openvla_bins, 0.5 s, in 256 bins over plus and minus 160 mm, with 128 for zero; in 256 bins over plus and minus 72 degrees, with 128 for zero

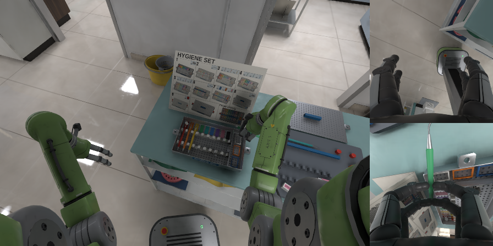R 275 33 810, -13 31 94, -50 80 -33, 4, tips 18 -10 131, 18 10 131, -18 6 129, -18 -6 129. L -367 145 681, 0 54 84, 100 -8 5, 126, tips 18 74 147, 18 -74 147, -18 -74 147, -18 74 147. Base. Head -6 57. Camera 1639, 0 -54 -84

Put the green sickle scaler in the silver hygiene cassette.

58 138 122 129 88 66 0 128 128 128 128 128 128 128 128 128 128 128 128 128 128 128 128 128 128 255 128 128 128 128 128 128 128 128 128 128 128 128 128 128 128 128 128
